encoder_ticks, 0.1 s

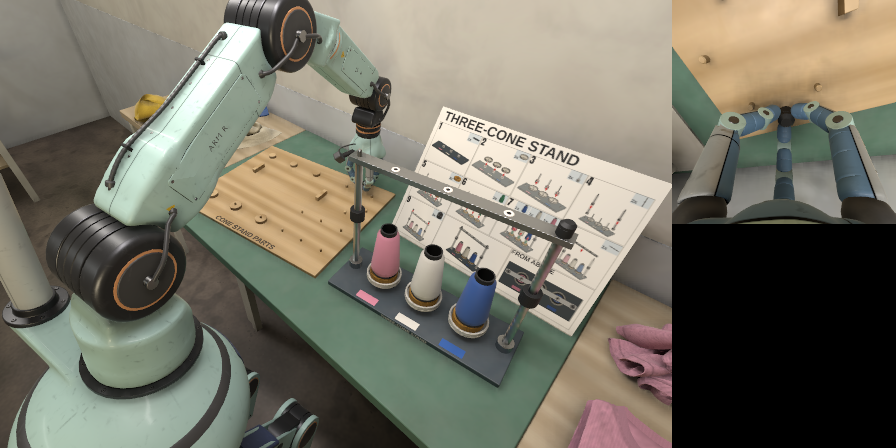R joints 2 43 76 1 51 -42, 576 -17 808, 0 0 -100, 76 65 0, 15, tips 0 -13 147, 15 9 146, -14 8 147. Torso joints 210. Base. Camera -157 -409 1397, 62 42 -66, 55 -84 -1
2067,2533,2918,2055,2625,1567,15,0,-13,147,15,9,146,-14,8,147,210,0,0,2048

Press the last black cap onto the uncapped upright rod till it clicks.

2067,2533,2918,2055,2625,1567,0,0,8,133,-11,-6,128,12,-7,127,210,0,0,2048
